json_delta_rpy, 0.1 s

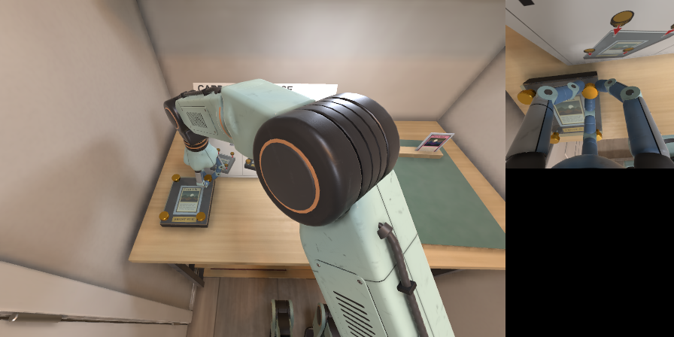R 417 390 49, 0 -1 -100, -55 -84 0, 19, tips 0 -17 147, 16 9 147, -15 9 146. Base. Camera 55 216 571, 62 5 -79, 8 -100 0

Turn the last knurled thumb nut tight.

{"arm": {"position": {"x": 0.0, "y": -0.3, "z": 0.0}, "rotation": {"roll": 0.0, "pitch": -0.1, "yaw": 0.3}, "grip": 0.03, "thumb": {"thumb_x": 0.0, "thumb_y": -1.1, "thumb_z": 1.1}, "index": {"index_x": 1.4, "index_y": 0.7, "index_z": 0.7}, "middle": {"middle_x": -1.3, "middle_y": 0.3, "middle_z": 0.6}}}
